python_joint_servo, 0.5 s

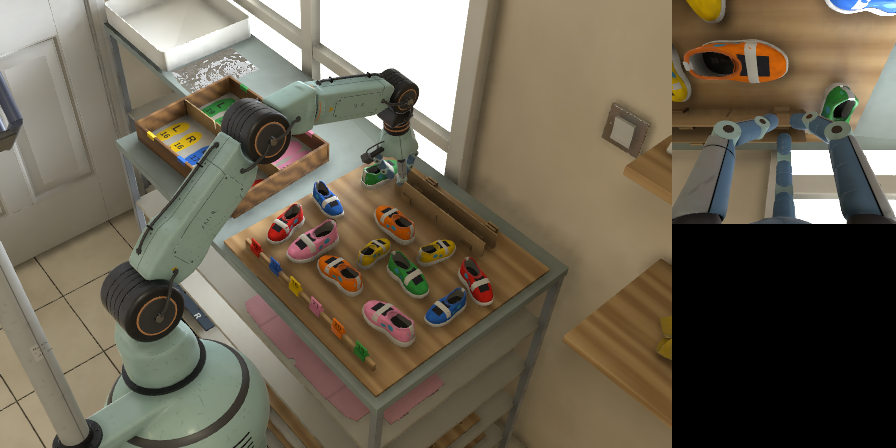R joints 91 48 58 12 68 -63, -16 -673 923, -1 -11 -99, 86 -51 5, 17, tips 0 -16 146, 15 8 147, -15 9 146. Torso joints 165. Base. Camera -960 319 2144, 53 -45 -71, -64 -77 1
arm.servo_j([1.583, 0.834, 1.018, 0.203, 1.185, -1.103])
arm.gripper.move(0.017)
arm.move_thumb(0.000, -0.016, 0.146)
arm.move_index(0.015, 0.008, 0.147)
arm.move_middle(-0.015, 0.009, 0.146)
torso.move(0.165)
base.move(0.000, 0.000, 0.000)

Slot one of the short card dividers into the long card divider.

arm.servo_j([1.682, 0.968, 0.831, 0.214, 1.237, -1.195])
arm.gripper.move(0.018)
arm.move_thumb(0.000, -0.017, 0.146)
arm.move_index(0.014, 0.008, 0.146)
arm.move_middle(-0.015, 0.008, 0.146)
